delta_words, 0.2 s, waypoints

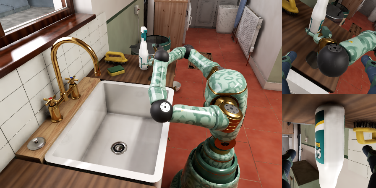R 46 550 1145, -35 37 86, -92 6 -40, 80, tips 0 -46 96, 0 45 97. L 83 430 956, -3 40 91, 93 -32 17, 78, tips 0 45 96, 0 -44 97. Camera 1523, 0 57 82, 100 0 0

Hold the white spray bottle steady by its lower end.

R left 6 up 2 away 2 tipaway 3 cw 3 tipleft 4t500500501i500500500 L up 7 away 34 tipaway 5 cw 6 tipleft 5 open 1t500500500i500500500
